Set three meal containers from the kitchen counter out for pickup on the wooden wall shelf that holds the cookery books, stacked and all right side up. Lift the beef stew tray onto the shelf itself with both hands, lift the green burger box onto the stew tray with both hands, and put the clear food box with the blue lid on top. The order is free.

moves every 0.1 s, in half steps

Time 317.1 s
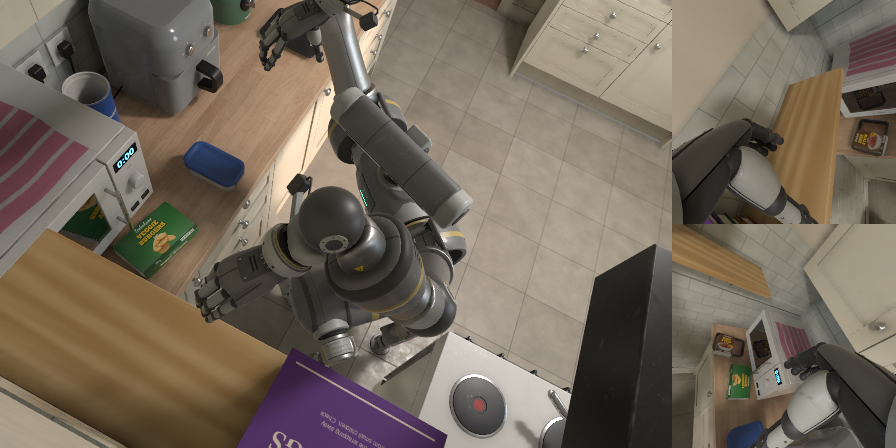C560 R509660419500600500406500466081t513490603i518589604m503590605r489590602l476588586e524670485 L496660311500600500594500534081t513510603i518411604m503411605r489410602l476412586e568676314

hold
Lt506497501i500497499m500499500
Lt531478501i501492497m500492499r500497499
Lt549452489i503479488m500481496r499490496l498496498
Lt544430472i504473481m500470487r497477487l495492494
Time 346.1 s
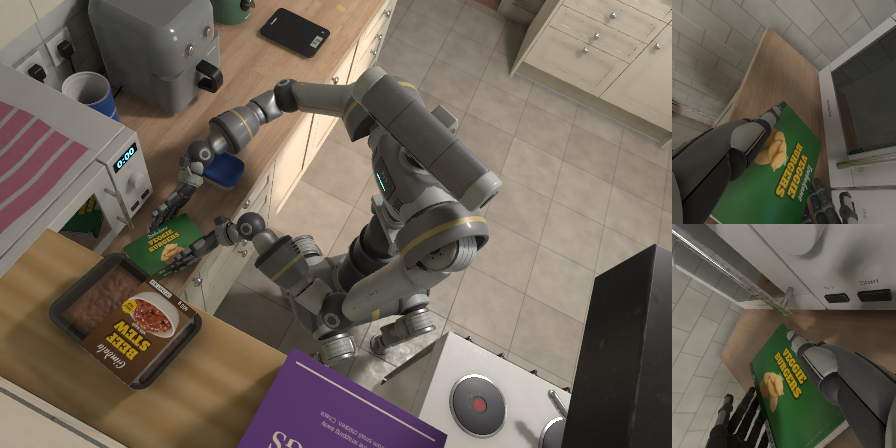C560 R449800402530516406417553483024t547587562i522618584m504630582r485624579l466605569e513772500 L449801395414523545527447580024t546412562i522382584m504369583r485376579l466395570e554792348

R508494488r500498499 L498494509503504503500m499505506r499503503
R511486485m500499502r500497502 L500486506r500503503l500502501
R512476484m500498503r500498502l500496505 L503476503m500506506r500504503
R513462482496496499500m500497505r501498504l501496506 L504462501r500504503
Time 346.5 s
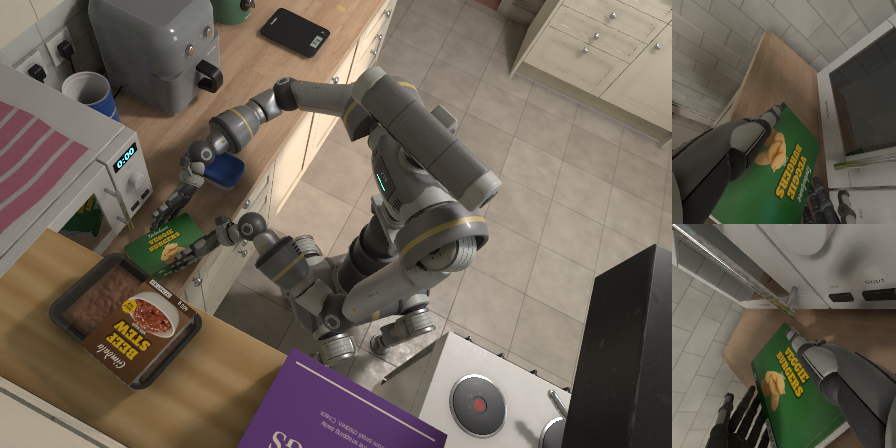C560 R449798401530516406417554483025t547587562i522618584m503631580r484624576l465606568e513771501 L450798394414523545528447580024t546412562i522382584m503370584r485377580l466396570e555792346

R515448484r501497504l501495507 L506450503m500506506r500502501l500502501
R518434486m501496506r501497505l502496506 L509436505503500503500r500503501l500503502
R521422492496494499500m501496506r501496505 L513424512503498503500m500506506r500501499e479486502
R524420497496492499500m501496506r501496505l502496505 L515420519l501503503e472482507
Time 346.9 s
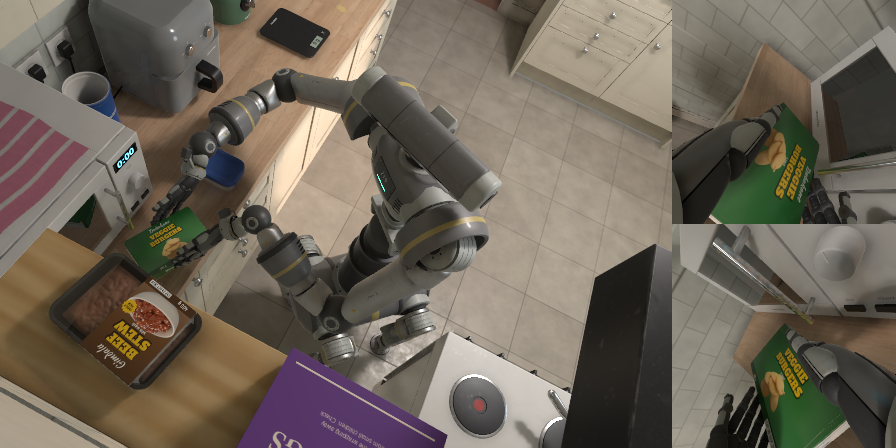C560 R452785401531515406418554482025t547587562i522619584m503631582r484624578l465605569e511765505 L453786393413523544527448581024t546412562i522381584m503370584r485377579l466397569e553791345

R523424502496492499500r501496505l502495506 L512424522503498500500m501506507r500503501e474484514
R520436502496492499500i500500499m502495506r501496505 L511438521r500502502l501503504e475486518
R517454499r501496505l502496504 L507454519503500503500e482490514
R514472494496494499500r501496505l502496504 L502474515i500500499m501507509r500502503l500503505
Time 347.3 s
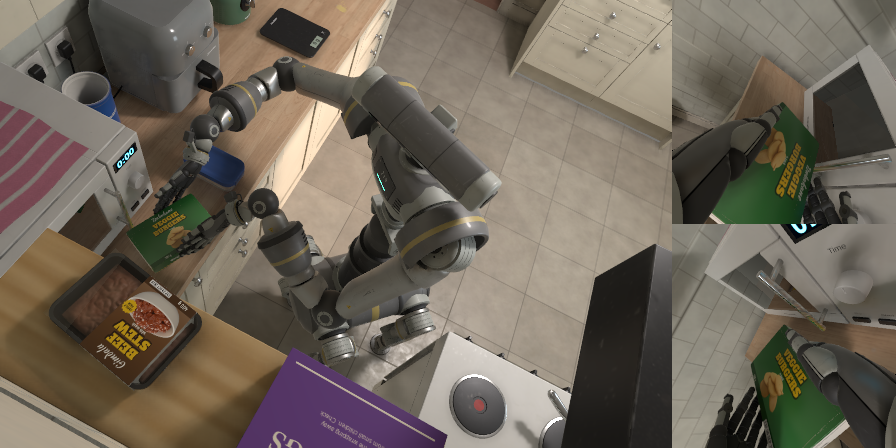C560 R455772403533515407418554480024t547587562i522617585m504630584r485623579l466604571e511759509 L456773395412524541524448582025t546412562i522381584m504369583r485377578l467396569e548788347

Ri501503496m501495505r501496505l502496505 Lm501508509r500503504
Rm501495506r501496506l501495505 Lm501509510
Rl501495506 Li500497496m501510510r500503505
Ri500503496r500496505l501495505 Lr500503505l499504505
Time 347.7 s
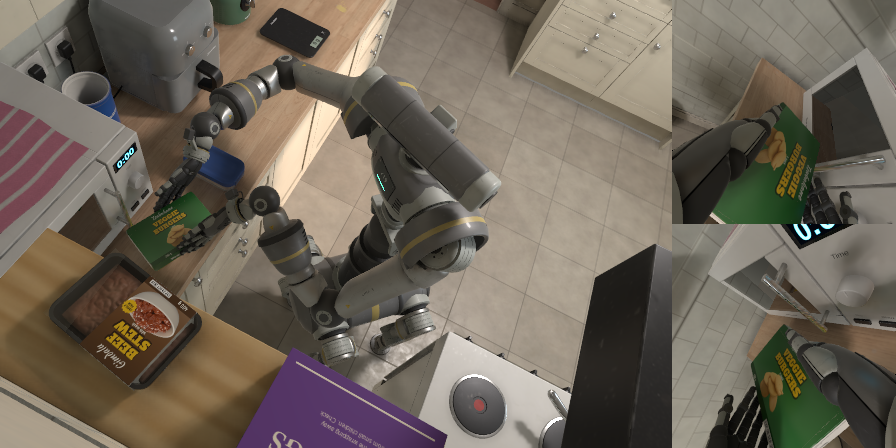C560 R455771403533516407418553480024t547587562i522618585m504630584r486623580l467604571e511758509 L456772395412524541524448582024t546412562i522383586m504369584r485377579l467396570e548787348

Rm500494506r500496505l501495505 Lm500510510
R509492490 L495490512r500504505l499505506e505506521
R509478490m500494506r500495505l501495505e504498490 L496476513m500510510r500503504l500505506e527514560
R509460490494496500500r500494506e508486485 L498460514e546508593
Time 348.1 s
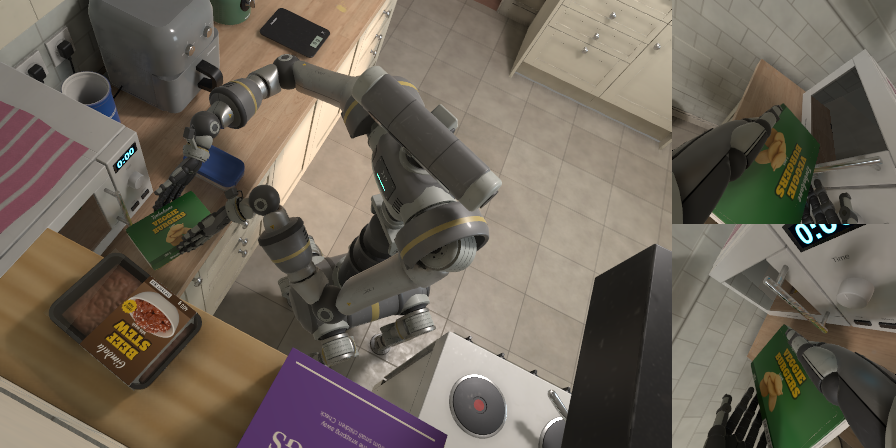C560 R455769403533516407418553480024t547587562i522618585m504629585r485623581l467603571e511757509 L456770395412524541524448582024t546412562i522382585m503370584r485377580l466396571e550789353

R512448489m501494507l501495506e509476484 L498450514m501510510r501504504l500505506e549492607
R511444488e506472484 L495446512r501504505l500506506e542478608
R508452488e503474484 L493452510r501505505l501507507e533468592
R506460487496494496500l501495505e503474484 L492460512m500510510e528462576
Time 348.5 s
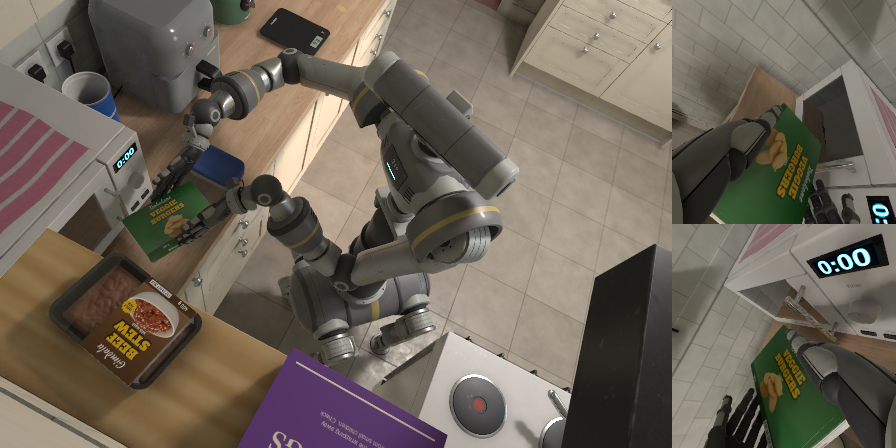C560 R455758403532516407417552480024t547587562i522618584m504629585r485622581l467603572e513750508 L457758395412524541524448582023t546412562i522382585m504371586r485378581l466397572e559785373

R509462487r500495506e503474484 L494462513l500505505e526458569
R509460487496494496500e502472486 L495460514r500504505l500504504e524454575
R509464487r500494506e501474487 L494462516r500505505e524452578
R509470487m501493507r500495506e501478487 L492470515r500504505l500504503e519454560
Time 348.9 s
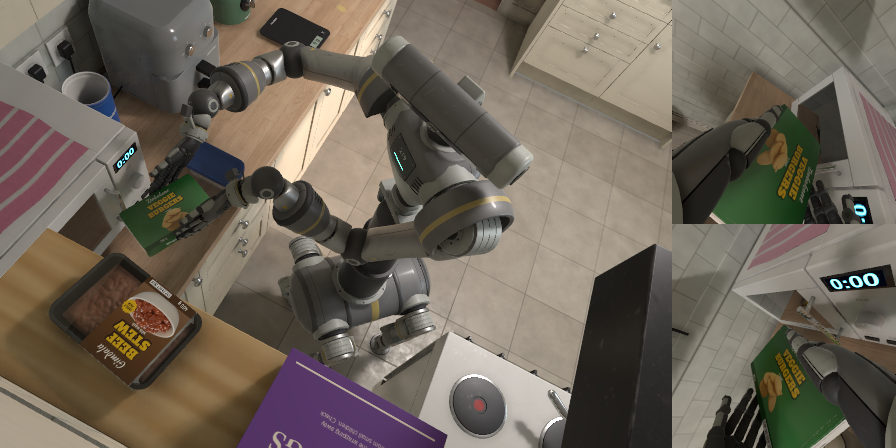C560 R455750403533516407418553480024t547587562i522618584m504629585r485622581l467603572e514742506 L457750395412524541524448582023t546412562i522382584m504372586r485378582l467397572e564775388

R509480487l501496504e504488487 L492482515m500508508r501504504e513466528
Rr500494506 Ll500503503
Rr500492508
hold
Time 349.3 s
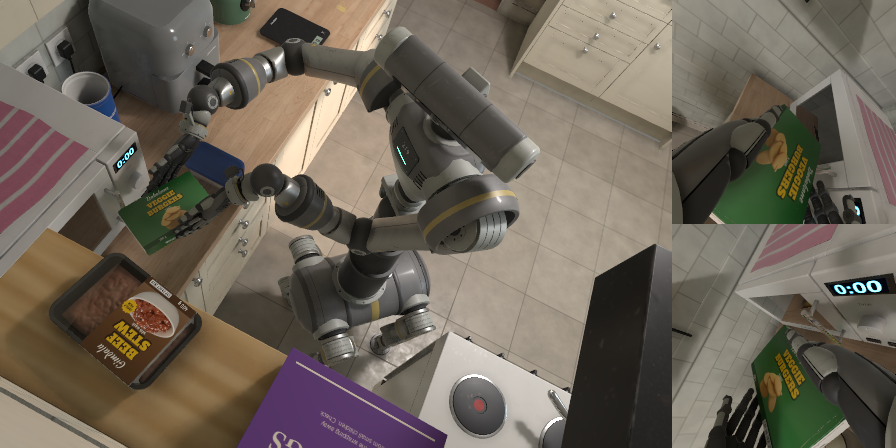C560 R455748403533516407418553480023t547587562i522618584m504628586r485622582l467602573e514739506 L457748395412524540523448582023t546412562i522382584m504371586r485378581l467397571e566771391

Rm500494506r500495505l501497503
L495494514
Ll499504504
R508492485 L492490515
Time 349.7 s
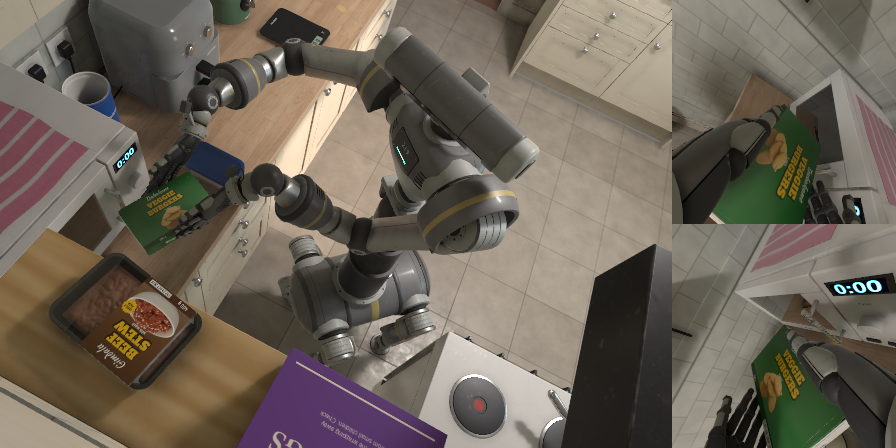C560 R455747403533516407418553480024t547587562i522618584m503629586r485622582l467602572e514740506 L457748395412524540523448582023t546412562i522382584m504371586r485378581l466397571e566771391

R506484484l501497503 L491482513r500504505e484494491
R503468481l501497503 L486466509e470490473
R497448476r500494505 L480448504e452482457
R493428472m501494506l501497503 L476428500l500504504e436470442
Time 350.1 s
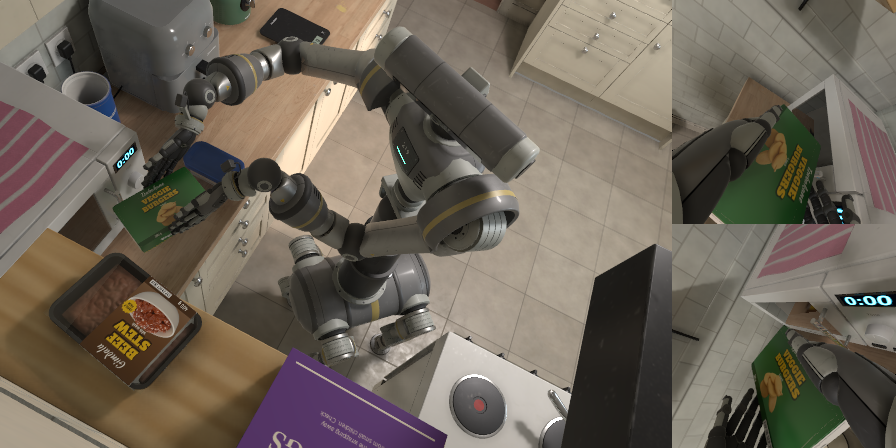C560 R453739402533516407418553480024t547587562i522619584m503629585r485622581l467603572e512737504 L454740393412524540523448582023t546412562i522382584m503371586r485378581l466397571e560769386

R488414468 L473412497e424456432
R487402467r500493506 L471402493e418440426
R484398467m501494507r500493507l501498503 L471398493503504503500r501504504l500504505e418428426
R485398465 L471398493m501508508e424418429
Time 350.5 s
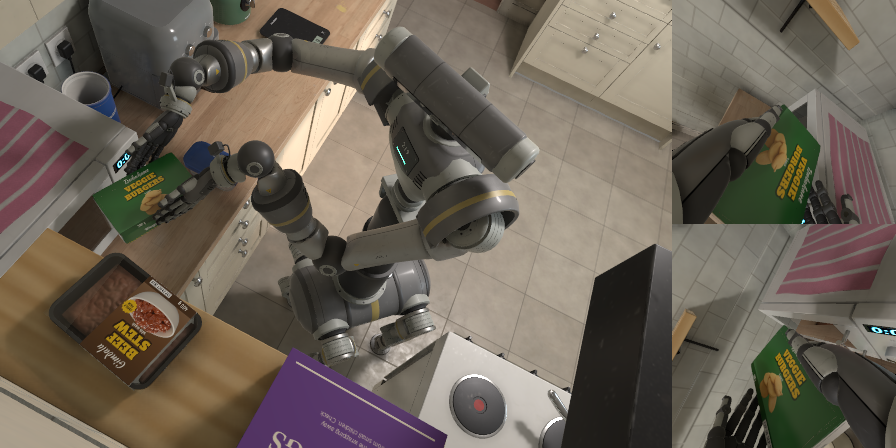C560 R448719397533516407418553480024t547587562i522619584m504629585r485622581l466603571e505730498 L450720389411524540523448582023t546412562i522382584m503371586r485378581l466397571e544758370

R484398467l501497503 L470398494r501504505e433410431
R486396468i500500499r500493508l501497503 L470398492r501505505l500503504e440400435
R487396467 L471398490e450396439
R485396465m501494506r500492509 L473398491r501504504l501504505e459392447
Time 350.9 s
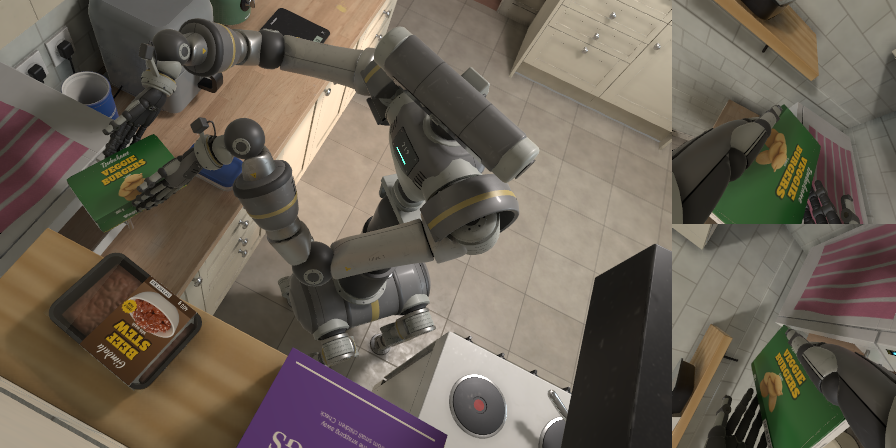C560 R442698393533516407418553480023t547587562i522617586m504629585r485622581l467603572e497721489 L444699385411524540523448582023t546412562i522381584m504371586r485378581l466397572e531737355

R485398465496492496500i500503496r500493508l501497503 L471398493504504504500r502505505l501504504e466386454
R488398465 L473400491l500504504e475380456
R490400461m501493507 L474402487503502503500r501505506
R493406451r500493508l501496504 L478406477e492416490
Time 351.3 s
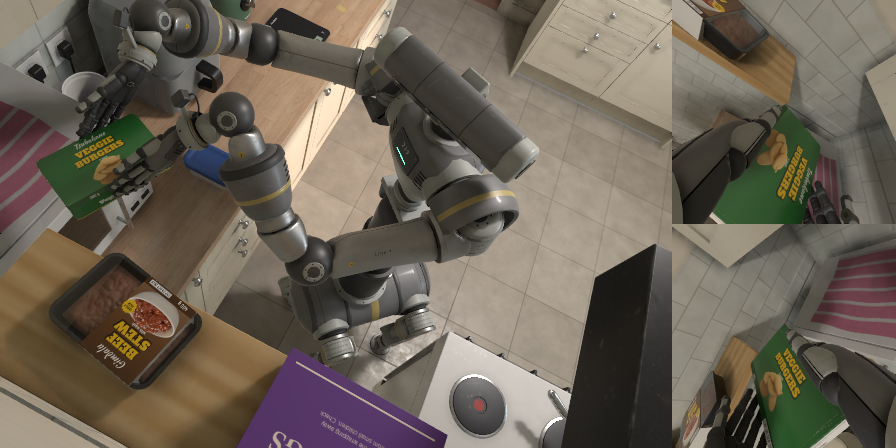C560 R437678388534516407418554479024t547587562i522618585m504629585r485623581l467603571e491707477 L439678379411524539522448583023t546412562i522381584m504372587r486379582l467398573e526713346

R498416442496492499500 L483418468i500500499e495432490
R506430425r500492508l501496505 L490430451504502504500m500507506r501504504l500503502e503452481
R514442407494492497500m501493508r500491509 L497444435504500504500m500506506r501505505e507466474
R519450396494492497500 L500454425503500503500i500497496l500503501e512474465
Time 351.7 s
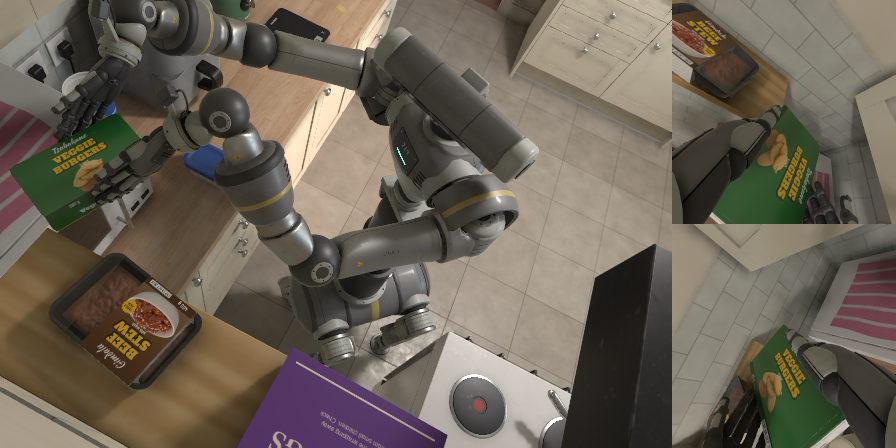C560 R436664374536516408419553478024t547587562i522618585m504629585r485622582l467603572e489695462 L439665365410524537520448583022t546412562i522383586m504373587r486379583l467398573e526702341

R520452391496490499500r499492507l500497503 L502456421503500503500r500504504
R523458391m500494507r499493507 L506462419m500506506r500504504l499502501
R526462394494492497500l500498502 L509466422503502503500m500506506r500504504l499504502
R533470398494492497500 L515474424503500503500l499503502
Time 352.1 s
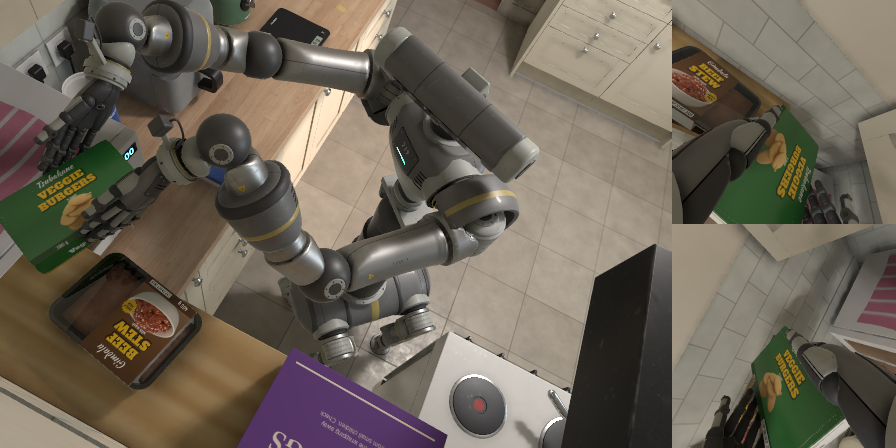C560 R439657353538516409419553475024t547587562i522618585m503629586r484622582l466602572e493683444 L441657345410525535518448583023t546412562i522382585m503371586r485378581l467397571e530697332

R539480406 L521484432e527492449
R547492413496492499500m502493507r501493507 L528498439503502503500e534500439
R552502418m502494506l501499502 L535506443r501505506
R555510421m502493506 L537514447503502503500
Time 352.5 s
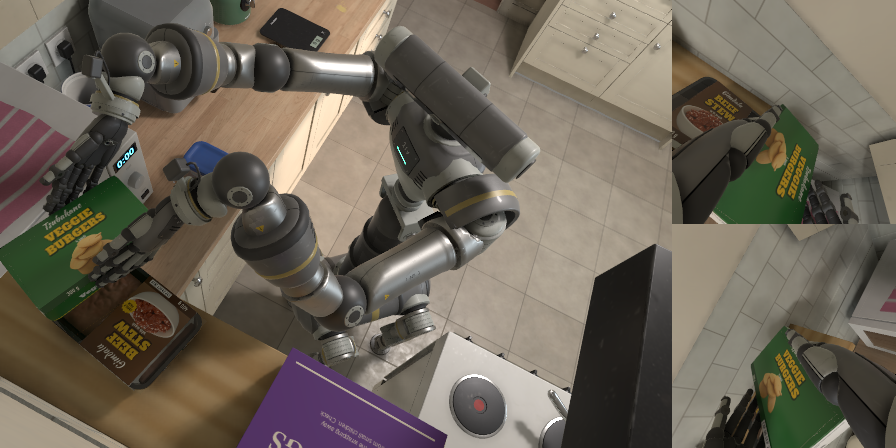C560 R446657337539516409419553474023t547587562i522618585m503629586r485621582l466603572e497679432 L449657330409524534517448584023t546412562i522382585m503371585r485377581l466397570e537697320

R557514425m502494505 L538518448r501506506l500503504
R559514426494492497500m502494505l501496504 L538518448r501505506
R559514426 L538518448
R556516432l500499501 L535520456503502503500m500507507r500506506l500503504e536528463
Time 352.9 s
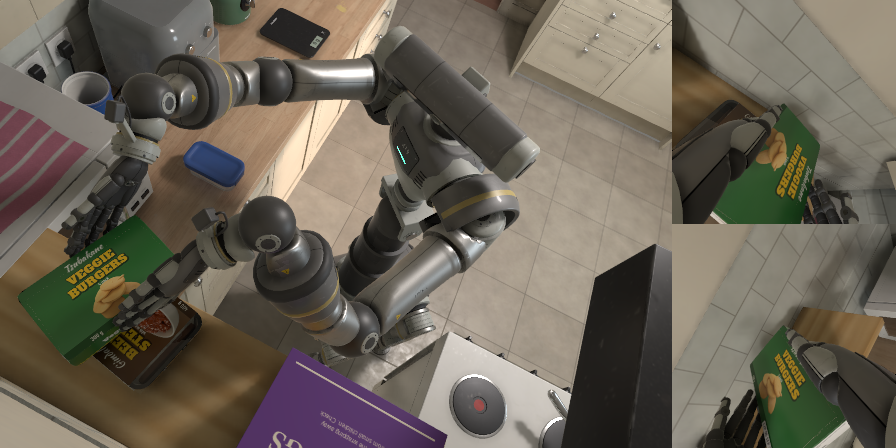C560 R456660324540515410420553473023t547587562i522618584m504628586r485621582l467602573e498682426 L459661316409524533516448584023t546412562i522382585m504371585r485377581l466397570e544703311

R549516442r501494506l500498501e510502474 L527520465r500505505
R539516457497494497500l500499501e506498487 L516520479r500505505
R528512472l500499501e501502493 L507518493m500507507r500506506l500504504
R520518481r500494506e498512496 L499522504
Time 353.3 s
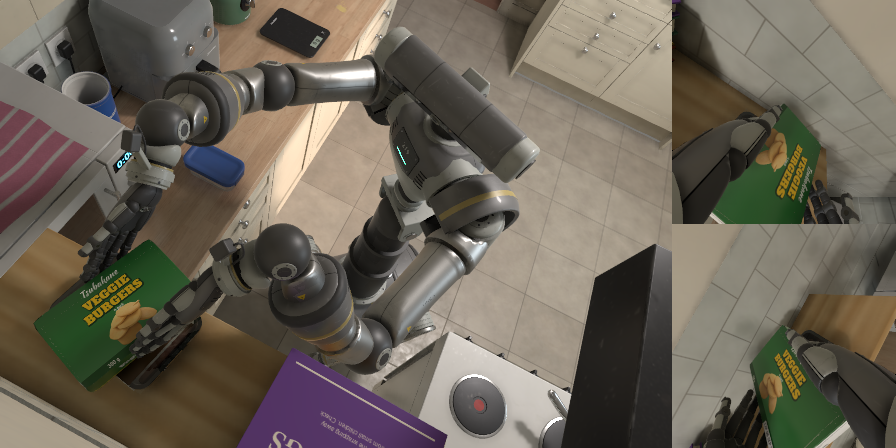C560 R461665318541516410420554473023t547587562i522618584m504628586r485622582l466603571e500682423 L463665310408524532515448584023t546412562i522382584m504371586r485378582l466397571e550707305

R516516485m501495506e497512500 L495518509l501504505
R515510489496494499500 L492514509
R514504491r500493507 L492508512
R512502492m500494507 L493504510l501503503
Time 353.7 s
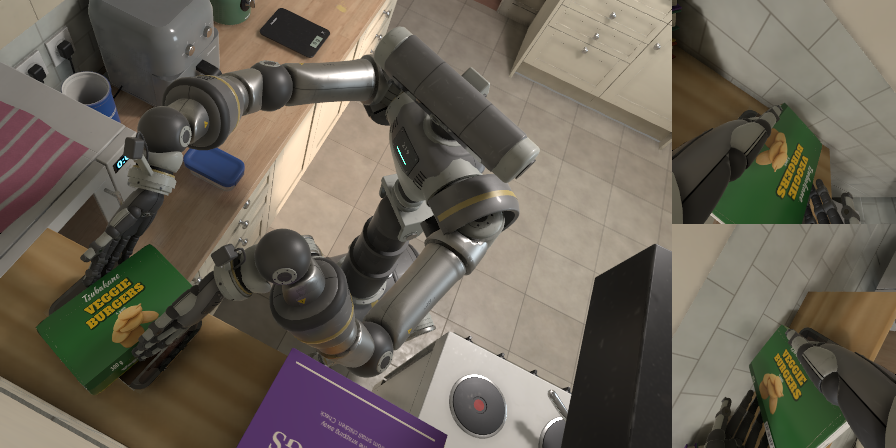C560 R461667317541516410420553473024t547587562i522618584m505629586r486622581l467604571e499683424 L464667310408525532515449584023t546412562i522382584m504371586r485378582l466397572e551710304

R510500492 L495502506
R501500496r499493507 L497500500
R493498499m499495505r499493507 L501500493l502502502
R487498502m499495505 L505498486r501505505l502502502
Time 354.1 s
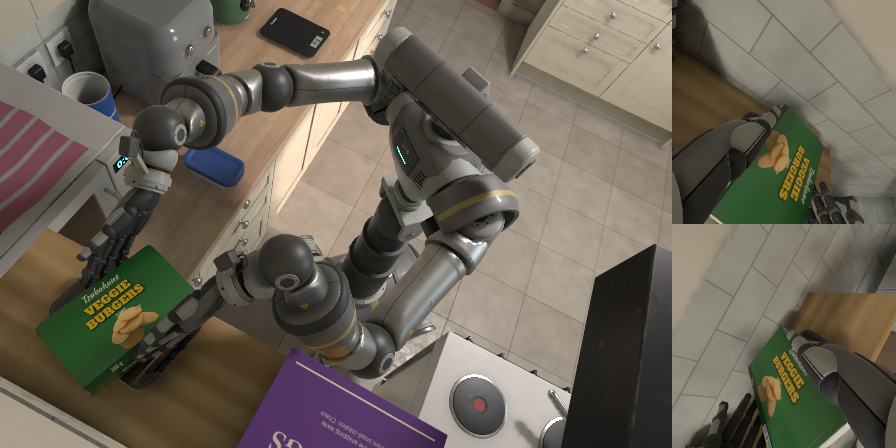C560 R459667318542515410420553472022t547587562i522619584m504625590r485618585l467602573e499683424 L465667308409524533517448584022t546412562i522382584m503374589r485381585l467400574e552710304

R483496507m499497502r500495505l500501499e505490494 L508498483m500505505l501499500
R482496508e506486500 L508498483m500502502l499498498
R485496508m500504496r500502498e504488498 L506500487m500497498r500496496l499497497
Rm500505495r500506494 L504500493m500494494r499495495
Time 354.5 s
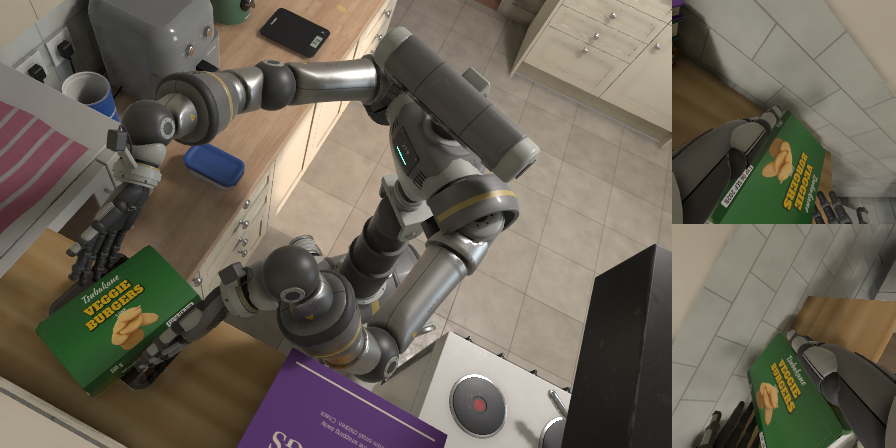C560 R456666319543514411421554470022t547587562i522619584m503625589r485616588l467603572e500681423 L466667305409523534518448583021t546413562i522382584m503375590r486382586l467397572e554710302

Rm500505495r500507493 Lr499495495
R499500501i500500499 Lm500497496
Lr500499499
hold
Ri501503496
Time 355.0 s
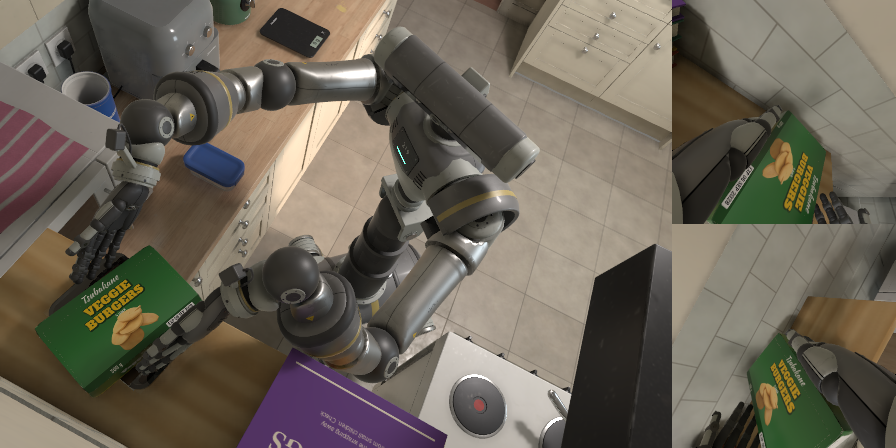C560 R456666319543514411421554470023t547587562i522617586m503629586r485622582l467603572e500681423 L466667305409523534518447583023t546412562i522381584m503371586r485379582l467397571e554711302

hold
R500498500 L501498499
R500496503 L503496500
R502494504 L504494501
R503492508 L507494504
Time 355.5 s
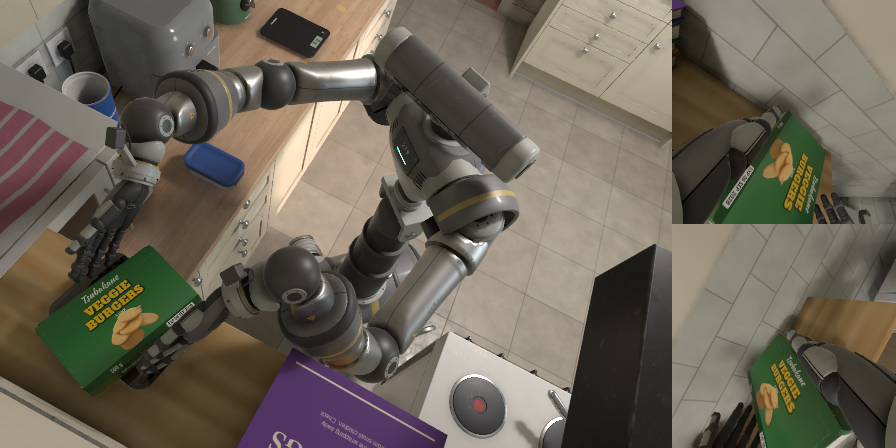C560 R456666320543514411421554470023t547587562i522618585m503629586r485622582l467603572e500681423 L467666305409523534518447583023t546412562i522381584m503371586r485379582l467397571e554710302

R509492517 L516494512499500501500
R516492528e478500548 L525494523497500503500
R525494541e474502568 L534496536496500504500
R534494549 L543498547493500507500
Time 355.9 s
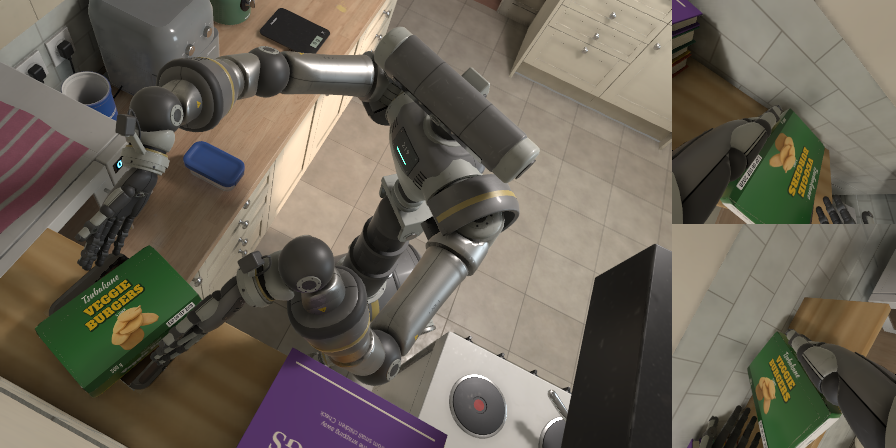C560 R459664325543514411421554470023t547587562i522618585m503629586r485622582l467603572e496681433 L472665309408522533519449584023t546412562i522381584m503371586r485379582l467397571e555711301

R541498559 L552502555492500506500
R547500564 L557504559490500508500
R546506566 L558508561490502508500
R542514564497500500500 L557514557492506506500
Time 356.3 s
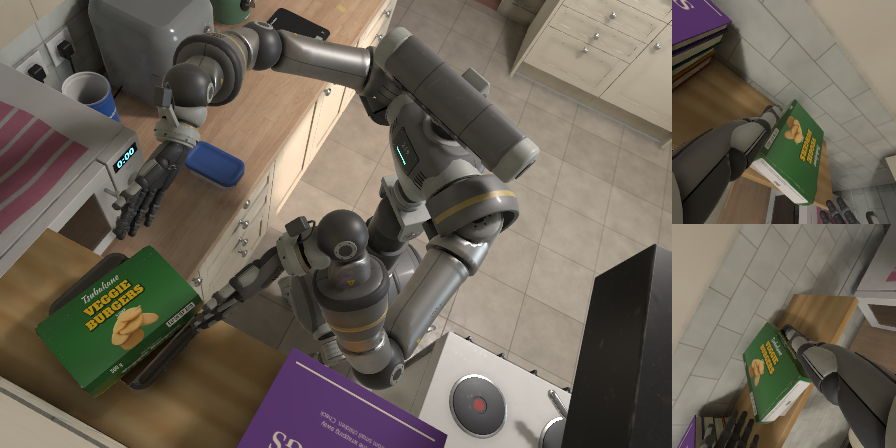C560 R469664339543514411421554470023t547587562i522618585m503629586r485622582l467603572e491683452 L484666322407518532522456587023t546412562i522381584m503371586r485379582l467397571e558716300

R533528559492502500500 L552526547496512504500
R521544554487502502500 L546540536499518501500
R508560551483504501500 L535552527500524500500e545548486
R500574548479504502500 L528560523501528499500
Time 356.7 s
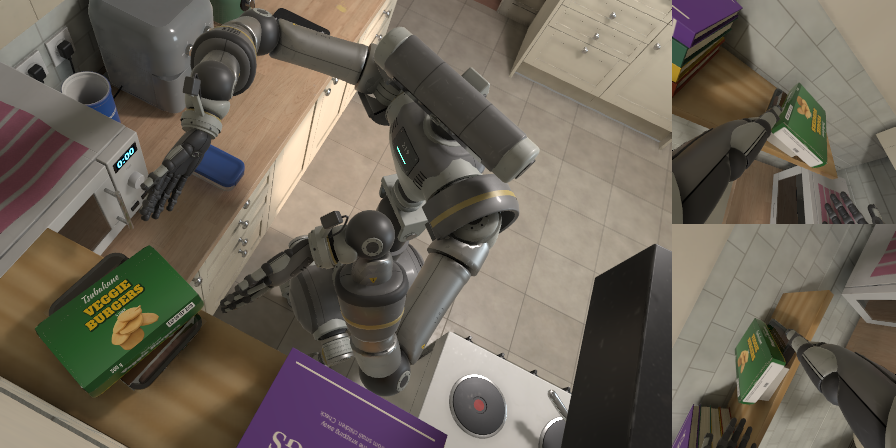C560 R473673351540506409420550468023t547587562i522618585m503629586r485622582l467603572e490691469 L494674331411517543533459585023t546412562i522381584m503371586r485379582l467397571e564724298

R495584547476506503500 L518566522506532497500
R491588546476508503500 L508568526508534497500
R491588546477508501500 L498566536508534500500
R492586547479508502500 L488564546510532501500
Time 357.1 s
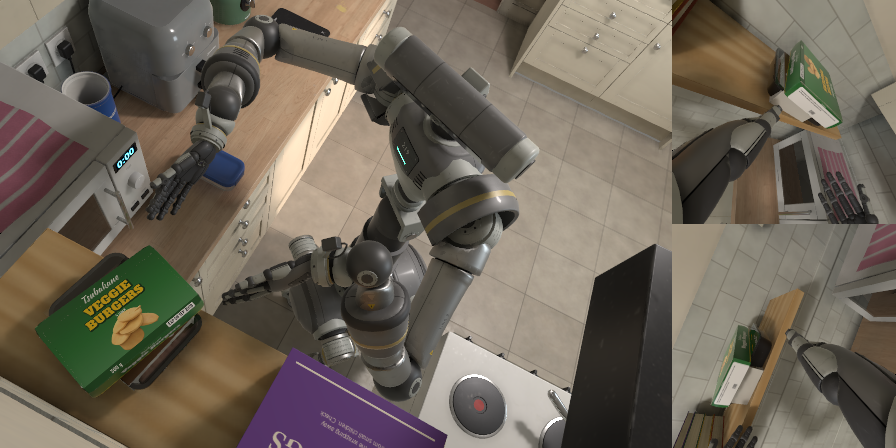C560 R472691361535490407417542464023t547587562i522618585m503629586r485622582l467603572e493708484 L497688338425515564552454572023t546412562i522381584m503371586r485379582l467397571e574738299

R491586549480508501500 L479562556511530502500
R491584551482510500500 L474560565511530502500
R491584554483512501500 L468560571513528504500
R492584557484514499500 L467558575513526504500
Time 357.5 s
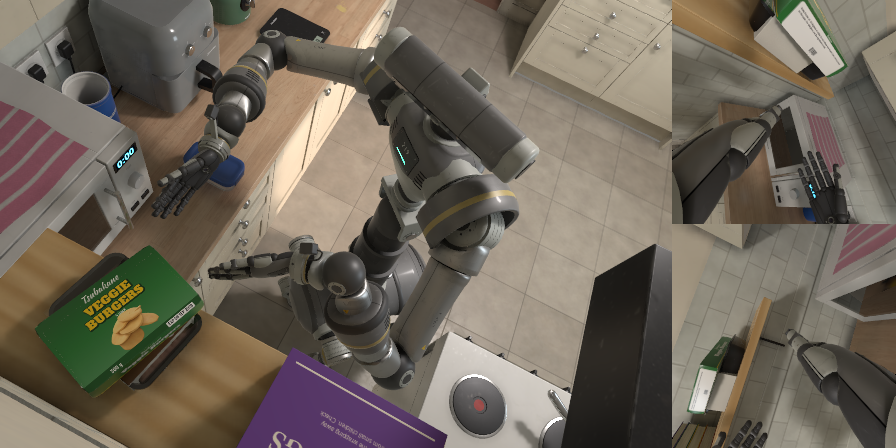C560 R470709372528477407414537465023t547587562i522618585m503629586r485622582l467603572e501727494 L492701352441507580567450554023t546412562i522381584m503371586r485379582l467397571e575751307

R493582558487514499500 L469558579512524505500
R496580561489516498500 L469558582512522505500
R498578562490518499500e581588527 L470558581510522504500
R499576564494518497500e588584525 L473558581507520504500
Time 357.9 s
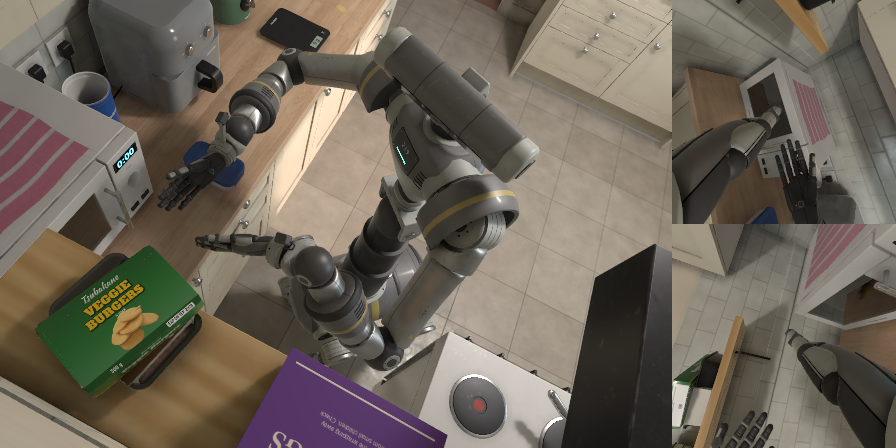C560 R468726385516469406410535473023t547587562i522618585m503629586r485622582l467603572e516746502 L485714370456498590577448537023t546412562i522381584m503371586r485379582l467397571e573761319

R502572566497520497500e593576522 L476558581506518505500
R504572571498522496500e597568521 L479560580506518505500
R508568575501524496500e604562516 L481562580506518505500
R512564576504526496500e611558508 L486564579504518504500
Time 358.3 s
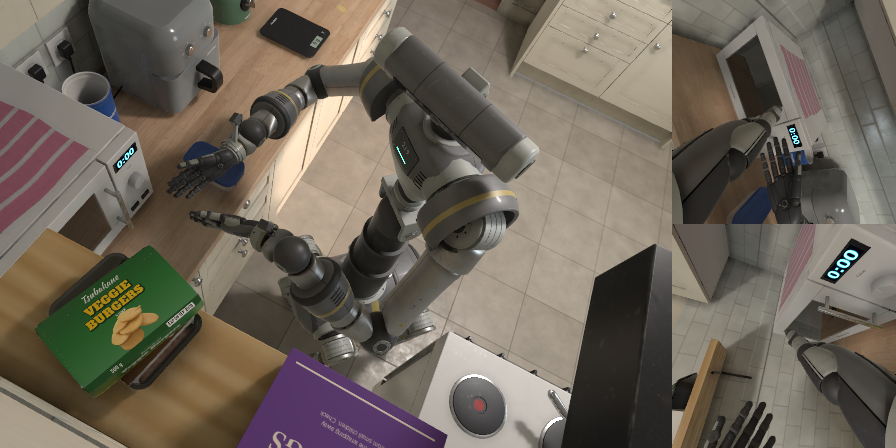C560 R468741401500468405408537488023t547587562i522618585m503629586r485622582l467603572e537761506 L481726388469492595584450523023t546412562i522381584m503371586r485379582l467397571e572768330

R517560577504528496500e618552501 L488566578503518503500
R518556578505530494500e623546489 L491568578503516503500
R524554578508530494500e626542477 L494570578503516503500
R529552578508532494500e626536468 L498570577500516503500
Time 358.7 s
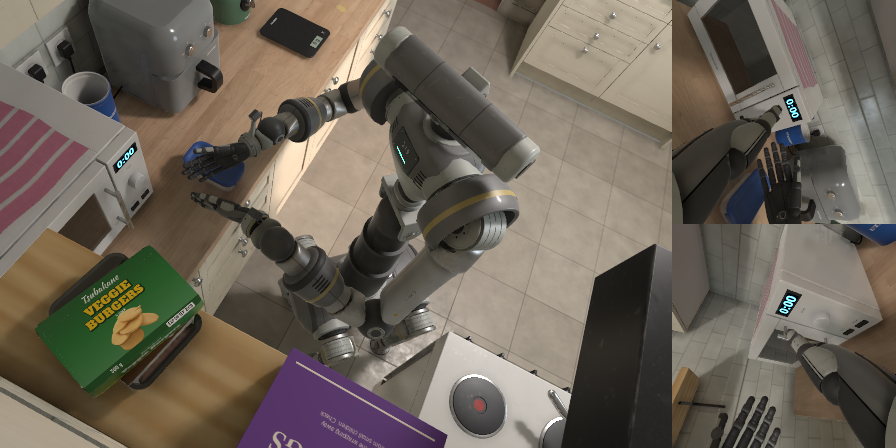C560 R472753418478474406409540510023t547587562i522618585m503629586r485622582l467603572e563771504 L479741405482490598587452511023t546412562i522381584m503371586r485379582l467397571e573773339

R532548578508532494500e627530458 L501570574499516501500e495506517
R534546576508532491500e623522447 L502572572500516500500e489496506
R539546573508532491500e619512440 L505574569500516500500e484492499
R542546570505530491500e613502435 L508574569499514501500e482492505
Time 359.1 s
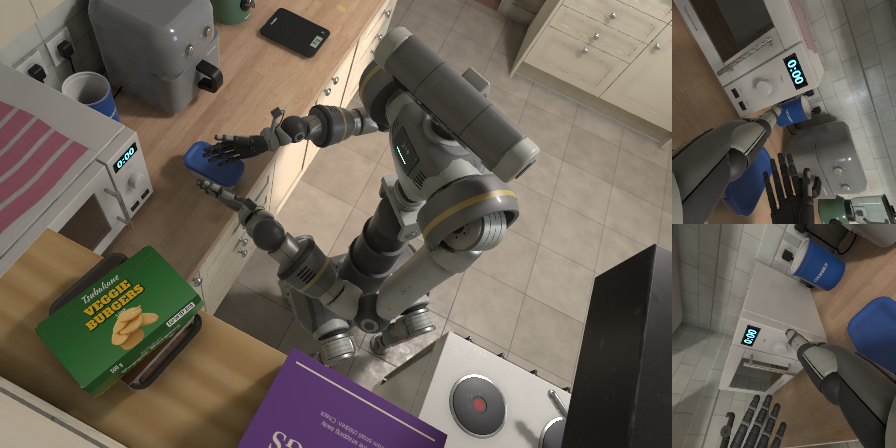C560 R479764435455482413417544534023t547587562i522618585m503629586r485622582l467603572e590775494 L480757421494489599588453500023t546412562i522381584m503371586r485379582l467397571e571773341

R545546570505530491500 L509574568497514500500e484498518
R543544566504530490500 L510572566497514500500
R538538556502526491500 L510562555497512500500
R531530544501520493500 L508548545499510499500
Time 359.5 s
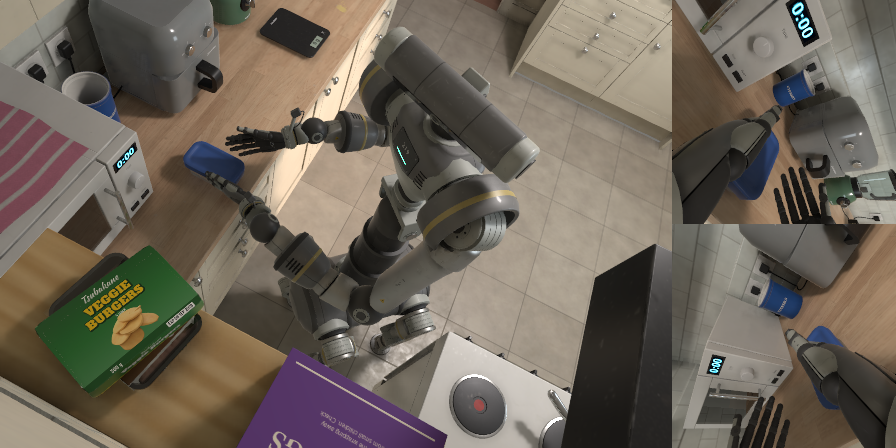C560 R487773450436488424429548552023t547587562i522618585m503629586r485622582l467603572e609773483 L483772435505491599588453492023t546412562i522381584m503371586r485379582l467397571e568773347

R521520530501514496500 L504534531499506499500
R512512519500508497500 L504522520497504500500
R506506508
hold
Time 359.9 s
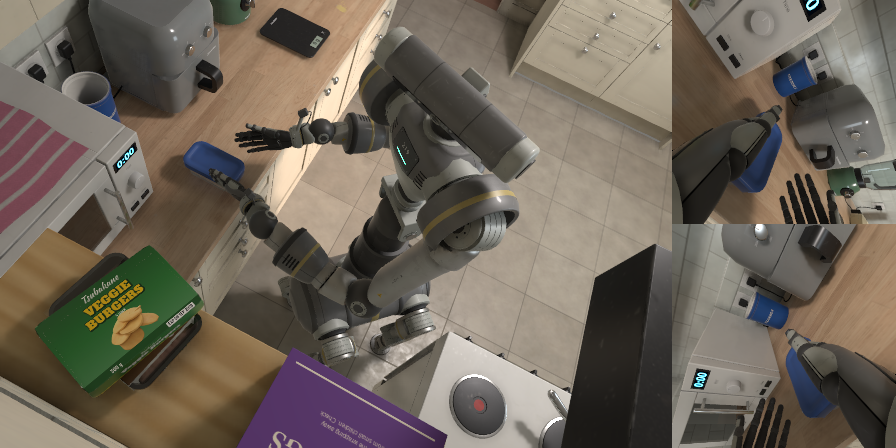C560 R491777455431490428434549557023t547587562i522618585m503629586r485622582l467603572e614771480 L484777440508492599587453489023t546412562i522381584m503371586r485379582l467397571e567774351

L499500499
hold
L499500501
R493504502 L494504503
R486510504500502500500 L488510505
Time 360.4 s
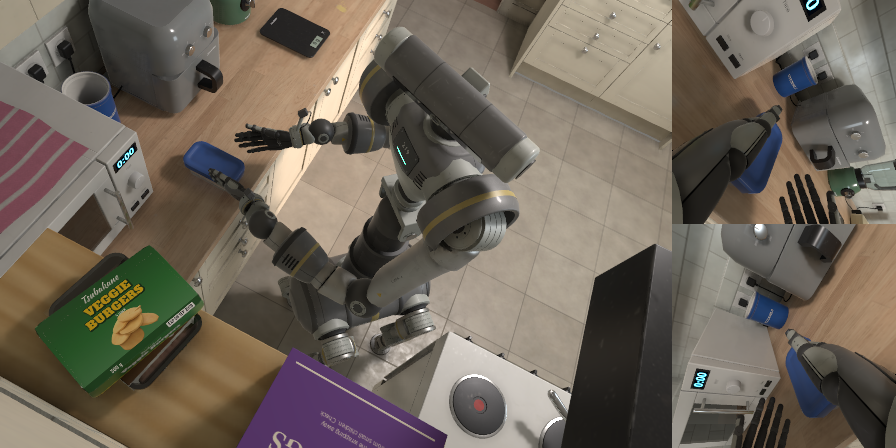C560 R490777455431490428434549557023t547587562i522618585m503629586r485622582l467603572e614771480 L483777440508492599588453489023t546412562i522381584m503371586r485379582l467397571e567774351

R476518505 L479518511501502499500
R472526507 L474526514
R469534507 L472534516
R471542509500502500500 L472540516
